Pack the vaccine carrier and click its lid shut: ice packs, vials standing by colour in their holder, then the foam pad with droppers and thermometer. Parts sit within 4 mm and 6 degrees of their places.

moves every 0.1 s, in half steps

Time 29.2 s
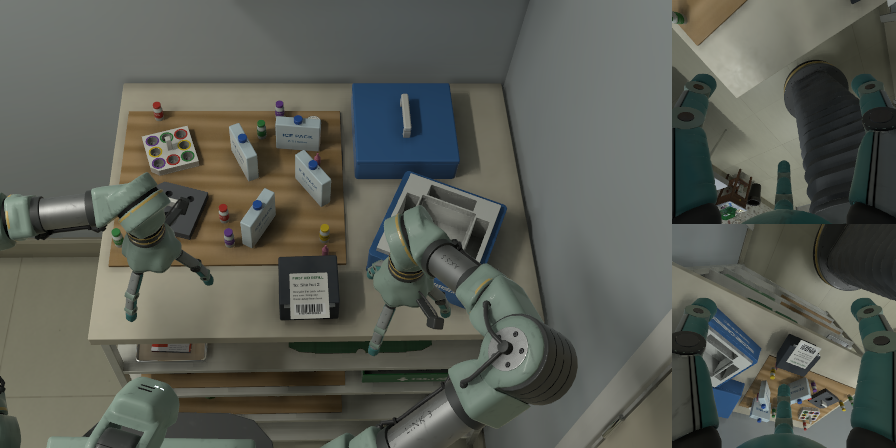C557 R534812409500600500400500501142t500418647i571541647m429541647e562726349 L432817426500600500600500499142t500582647i571459647m429459647e364763409

R497496497 L497498497
B501500503
B504500511
R498498499 B507500522
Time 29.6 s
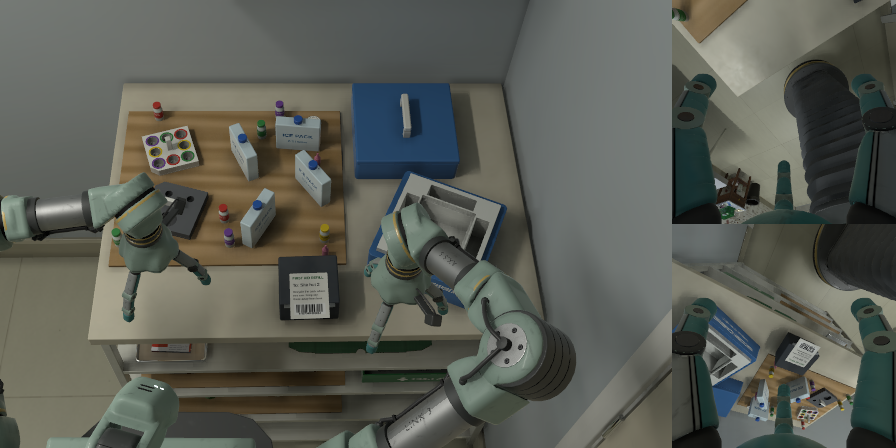C557 R532812411500600500400500499142t500418647i571541647m429541647e561726351 L430817426500600500600500501142t500582647i571459647m429459647e363763408

B511499534
B515499546
B519499556
B521500564
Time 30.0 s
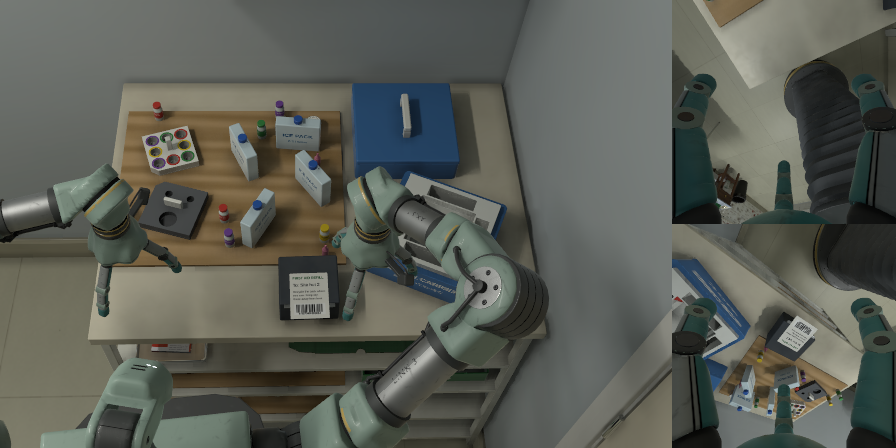C557 R519812429500600500401500486142t500418647i571541647m429541647e556726371 L415817430500600500599500514142t500582647i571459647m429459647e353763404

B523500571
B525500578
L497496495 B527500582
B527500585
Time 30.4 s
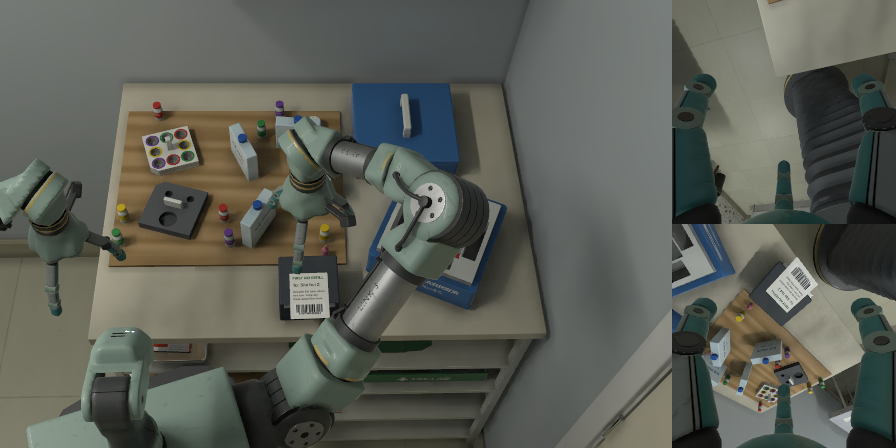C557 R492812452500600500406500465142t500418647i571541647m429541647e542726403 L390817431500600500594500535142t500582647i571459647m429459647e335763392

B528500585
B527500585
B527500581
B525500577
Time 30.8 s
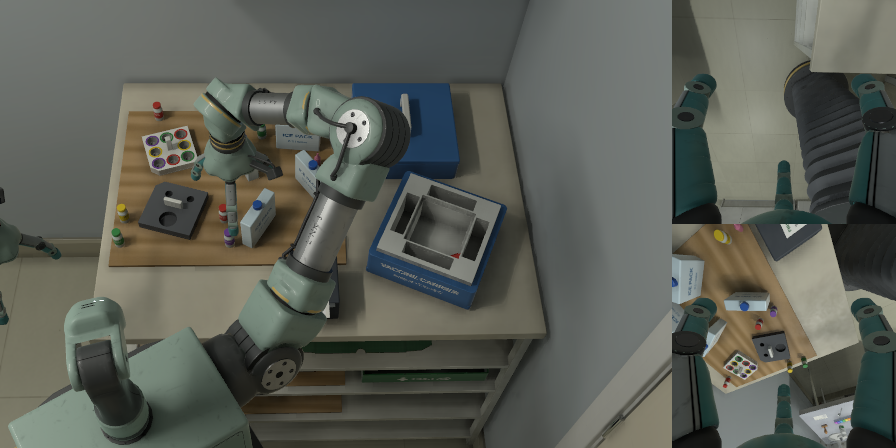C557 R458812471500600499417500444142t500418647i571541647m429541647e518726434 L364817427500600500583500556142t500582647i571459647m429459647e320763375

B523500571
B520500564
R502496494 B518499555
B515499545
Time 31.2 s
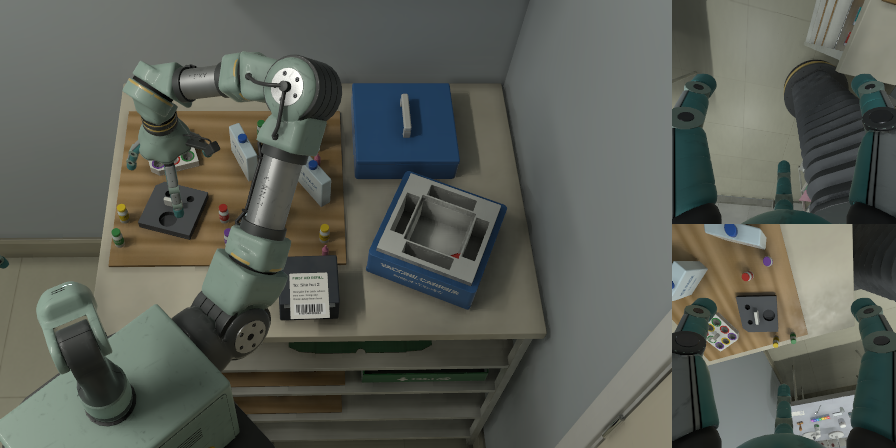C557 R431812478500600500428500431142t500418647i571541647m429541647e495726454 L346817419500600500572500570142t500582647i571459647m429459647e311763360

B511499534
B507500522
hold
hold
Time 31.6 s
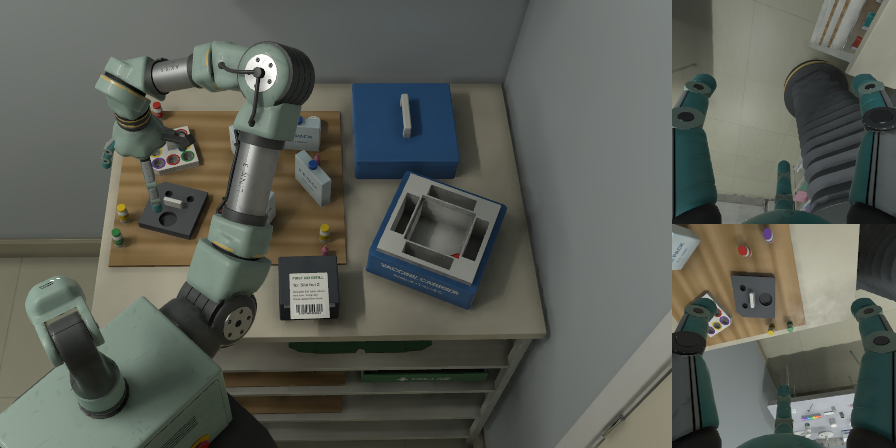C557 R422812480500600499432500427142t500418647i571541647m429541647e485726460 L341817416500600500568500573142t500582647i571459647m429459647e308763354

hold
hold
hold
hold
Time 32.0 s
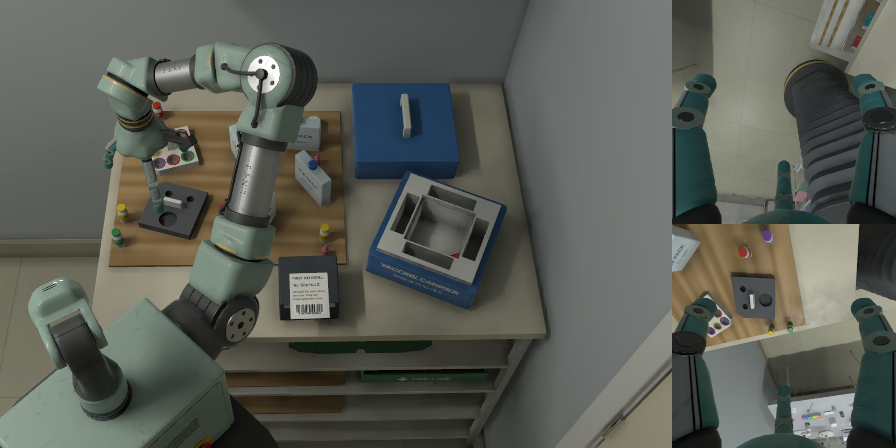C557 R422812480500600500432500427142t500418647i571541647m429541647e485726460 L341817416500600500568500573142t500582647i571459647m429459647e308763354

hold
hold
hold
hold
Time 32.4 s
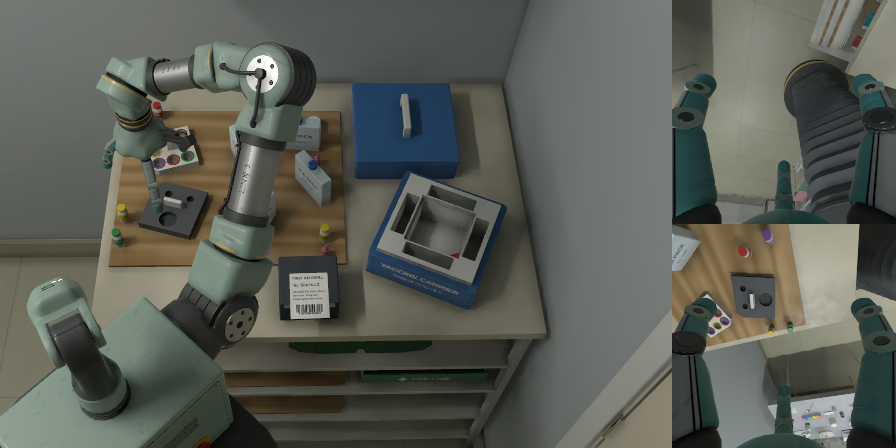C557 R422812480500600500432500427142t500418647i571541647m429541647e485726460 L341817416500600500568500573142t500582647i571459647m429459647e308763354

R504496499
R513494504502500501500
R531492515504502499500
R551488524506504500500
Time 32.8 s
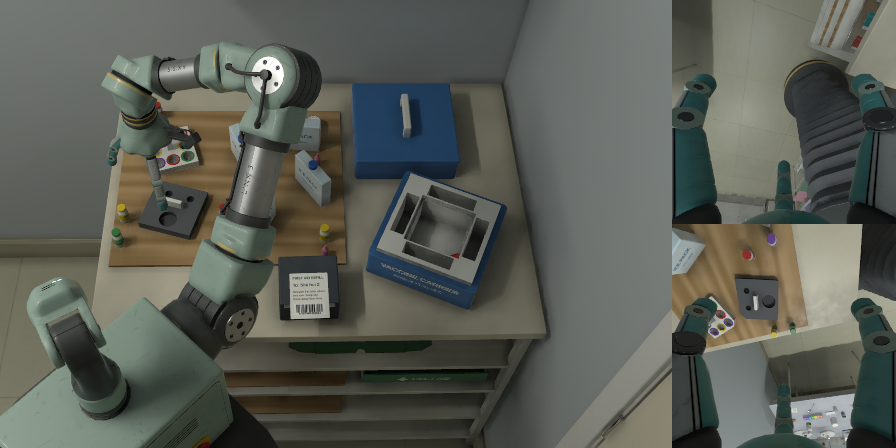C557 R425811482500600501431501427142t500418647i571541647m429541647e487726460 L341817416500600500568500573142t500582647i571459647m429459647e308763354

R572488531507504498500e556516490
R588488532506506500500e572524486
R599494533507504498500e581532485
R605502531504504499500e584538482
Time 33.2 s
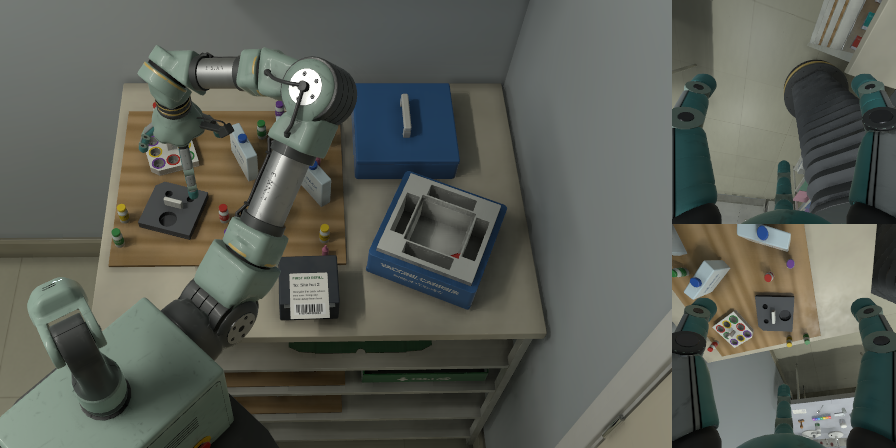C557 R441810488500600504429503429142t500418647i571541647m429541647e500730457 L341817416500600500568500573142t500582647i571459647m429459647e308763354

R606510525e584548482
R604520518e581558485
R594530511e575568490
R583538505499498497500e565572495
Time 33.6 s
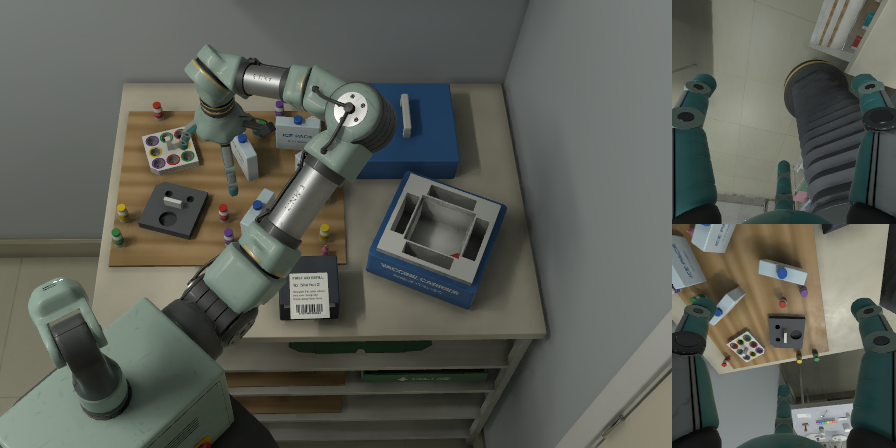C557 R458814492499600505429503430142t500418647i571541647m429541647e516740453 L341817416500600500568500573142t500582647i571459647m429459647e308763354

R570544500496494499500e553572499
R556544498494492498500e543570504
R539542496494492498500e533566507
R527538494496492499500e521560511
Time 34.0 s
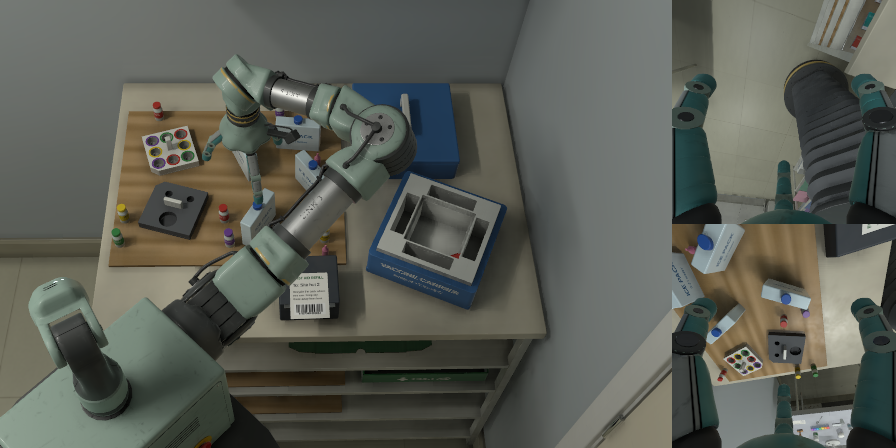C557 R467822492499600501432501427142t500418647i571541647m429541647e526752452 L341817416500600500568500573142t500582647i571459647m429459647e308763354

R516532495496492499500e515550511
R510522495498492499500e509536510
R506512496e501522509
R504504495e501512504
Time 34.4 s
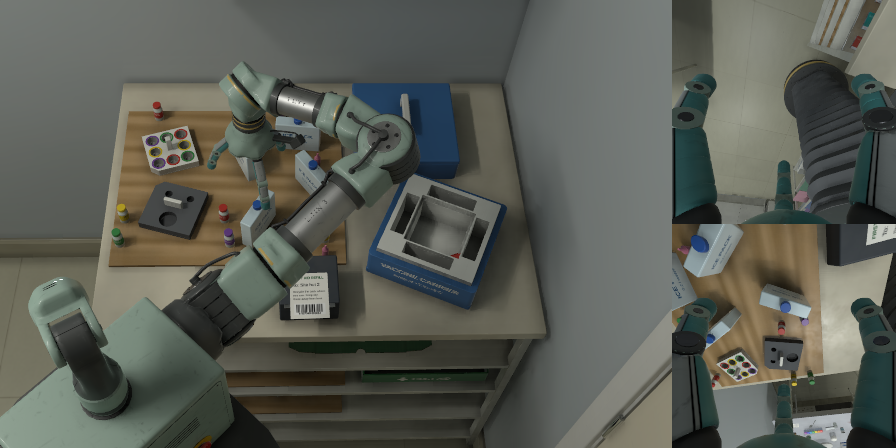C557 R469827492499600500435500424142t500418647i571541647m429541647e528759453 L341817416500600500568500573142t500582647i571459647m429459647e308763354

hold
hold
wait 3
R500494494
hold
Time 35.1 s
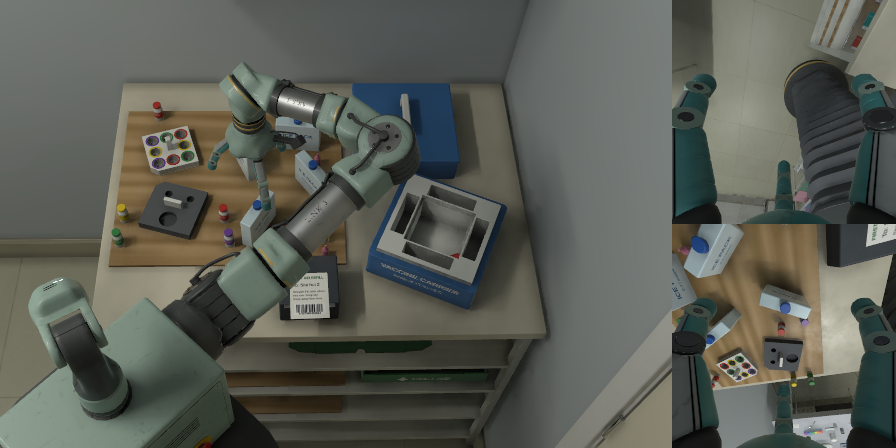C557 R469827491500600500435500424142t500418647i571541647m429541647e528759453 L341817416500600500568500573142t500582647i571459647m429459647e308763354

hold
R501496496
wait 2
R501512496t500507500i494496500m506496500
R501530496t500512500i490494500m510494500
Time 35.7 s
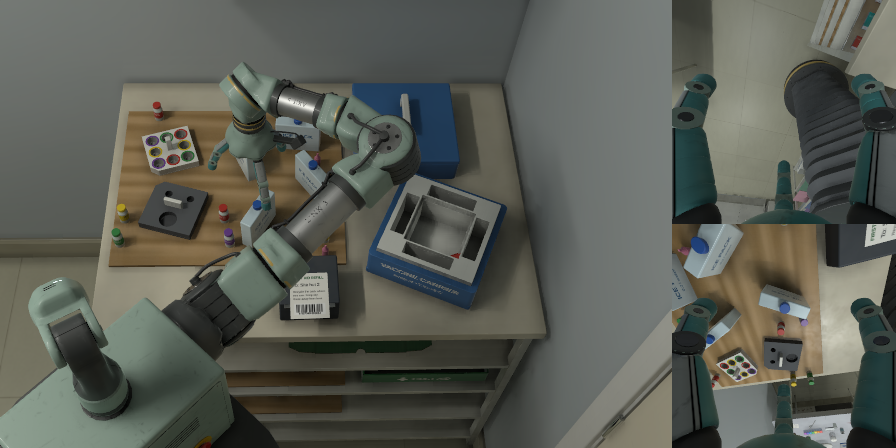C557 R469827491500600500435500424142t500420647i569540647m431540647e528759453 L341817416500600500568500573142t500582647i571459647m429459647e308763354

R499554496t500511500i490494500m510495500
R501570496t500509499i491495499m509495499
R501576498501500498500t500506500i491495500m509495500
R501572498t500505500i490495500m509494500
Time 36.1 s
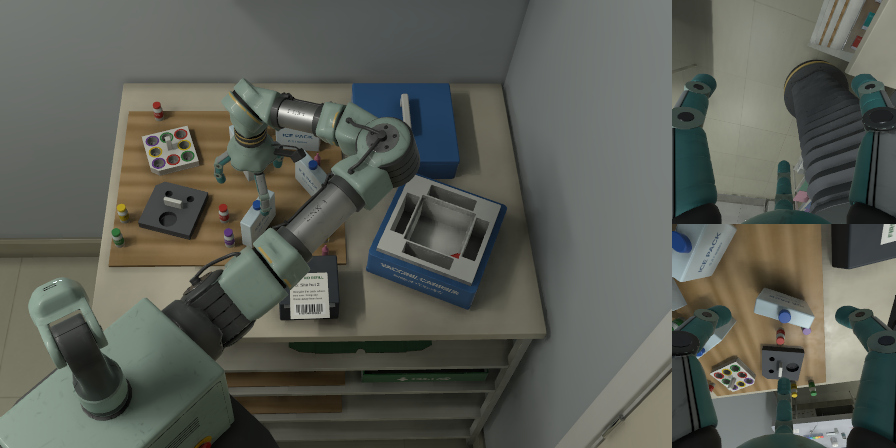C557 R469838491500600500435500424115t500433647i556532647m444533647e528764455 L341817416500600500568500573142t500582647i571459647m429459647e308763354

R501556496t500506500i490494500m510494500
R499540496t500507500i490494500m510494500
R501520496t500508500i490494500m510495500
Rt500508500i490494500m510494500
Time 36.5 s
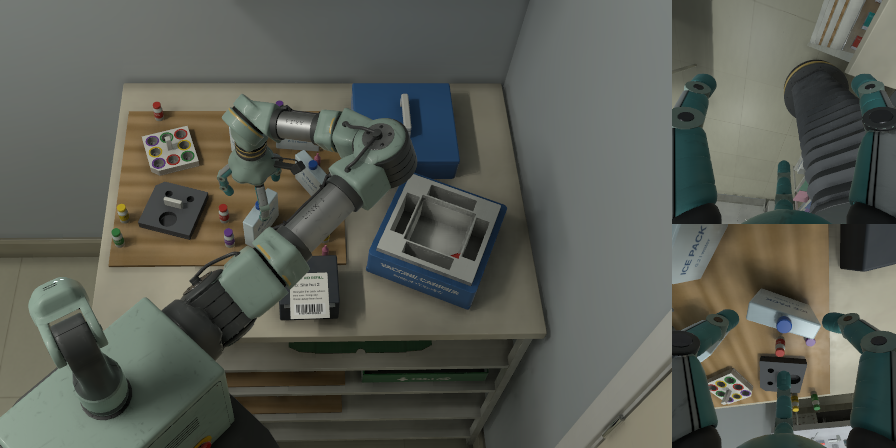C557 R469847491500600500435500424092t500441647i544526647m455526647e527767457 L341817416500600500568500573142t500582647i571459647m429459647e308763354

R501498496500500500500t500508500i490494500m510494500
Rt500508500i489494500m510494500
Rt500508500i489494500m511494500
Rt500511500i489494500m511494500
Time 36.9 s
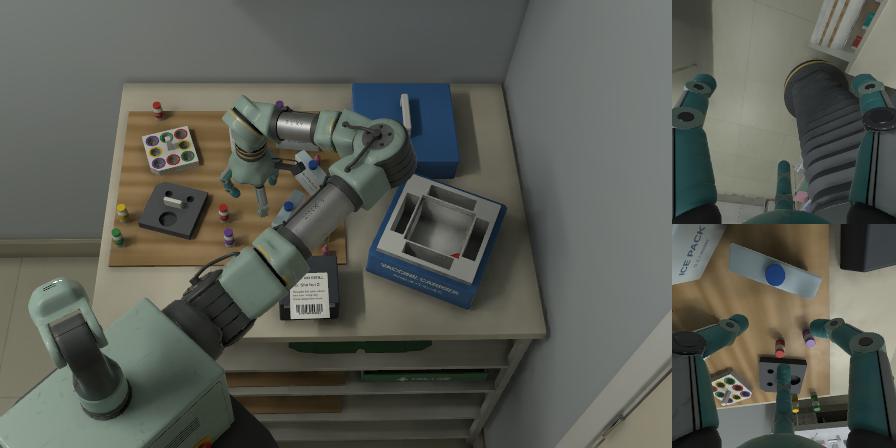C557 R469847491500600500435500424067t500451647i532519647m467519647e527767457 L341817416500600500568500573142t500582647i571459647m429459647e308763354

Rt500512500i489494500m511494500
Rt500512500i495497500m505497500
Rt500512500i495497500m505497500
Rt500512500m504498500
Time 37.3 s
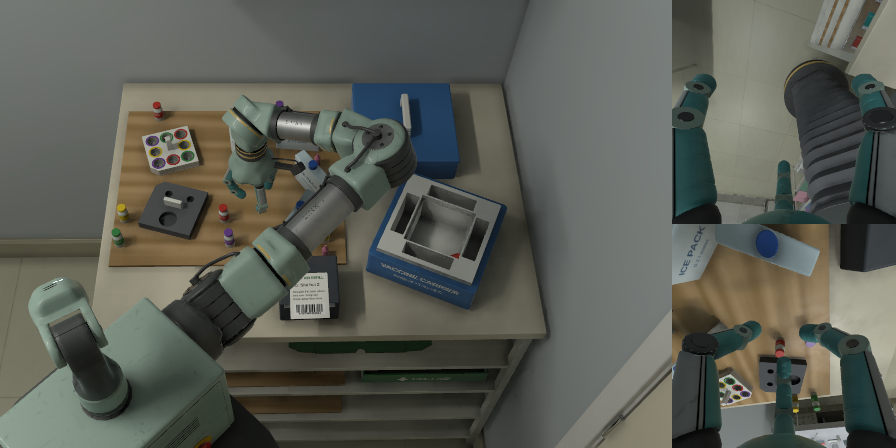C557 R469847491500600500435500424043t500466647i523513647m476514647e527767457 L341817416500600500568500573142t500582647i571459647m429459647e308763354

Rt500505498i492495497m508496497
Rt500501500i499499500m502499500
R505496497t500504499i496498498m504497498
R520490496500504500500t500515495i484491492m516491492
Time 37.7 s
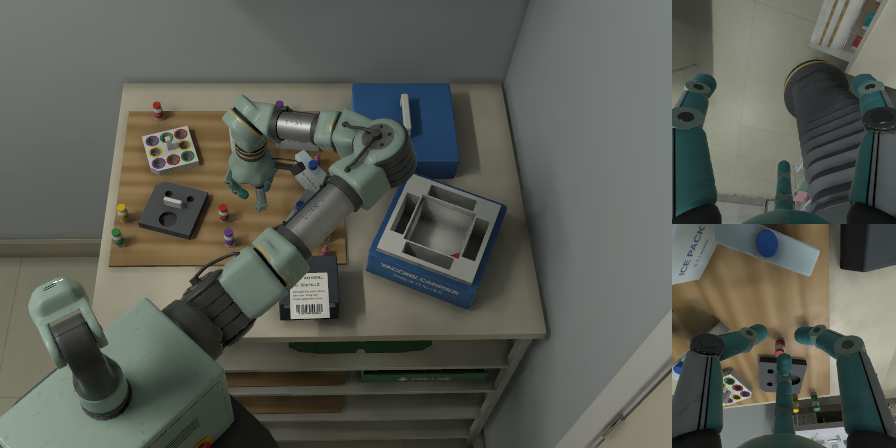C557 R469847491500600500435500424032t500472646i519511646m481511646e527767457 L341817416500600500568500573142t500582647i571459647m429459647e308763354

R543486498500508500500t500500501i502501501m498501501
R571486497500516500500t500499502
R586490495502520501500t500495503
R590496495502522501500
